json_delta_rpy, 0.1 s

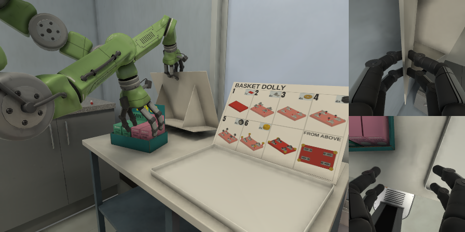R 407 -50 134, 33 11 -94, 31 -95 0, 91, tips 18 -54 147, 18 53 147, -18 53 147, -18 -53 147. L 757 168 290, 47 32 -82, -87 2 -49, 0, tips 19 6 146, 18 -6 146, -18 -7 146, -18 5 146. Base. Camera 51 -587 320, 66 72 -23, 73 -68 -1

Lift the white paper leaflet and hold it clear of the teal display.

{"right": {"grip": 0.90, "thumb": {"thumb_x": 0.0, "thumb_y": -6.2, "thumb_z": 0.0}, "index": {"index_x": 0.0, "index_y": 5.4, "index_z": 0.0}, "middle": {"middle_x": 0.0, "middle_y": 5.4, "middle_z": 0.0}, "ring": {"ring_x": 0.0, "ring_y": -5.4, "ring_z": 0.0}}, "left": {"position": {"x": -0.2, "y": 9.5, "z": 0.1}}}
